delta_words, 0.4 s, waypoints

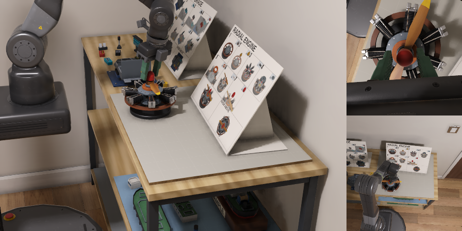R -68 693 1704, -18 97 19, 71 0 71, 41. Base. Camera 836, 1 44 90, 100 -1 0

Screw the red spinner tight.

R down 2 near 2 tipnear 4 ccw 27 tipright 6 B500500500
